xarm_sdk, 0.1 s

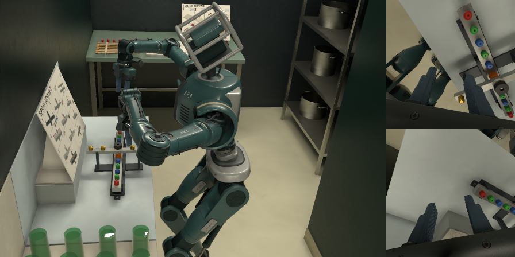R 382 -301 215, 12 11 -99, -68 73 0, 44. L 322 141 199, -6 -6 -100, 74 -67 -1, 44. Base. Camera 311 1460 1043, -13 -86 -50, -99 12 6
right.set_servo_cartesian([382.2, -301.3, 215.5, 179.9, 9.2, -137.2])
right.set_gripper_position(341)
left.set_servo_cartesian([322.3, 140.9, 198.6, -179.7, 4.6, 48.1])
left.set_gripper_position(340)
base.move(0.0, 0.0, 0.0)

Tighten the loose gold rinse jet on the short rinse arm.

right.set_servo_cartesian([382.4, -301.3, 215.6, 180.0, 9.2, -137.2])
left.set_servo_cartesian([330.4, 167.9, 204.6, -179.6, 5.3, 66.6])
base.move(-0.2, 0.0, 0.0)
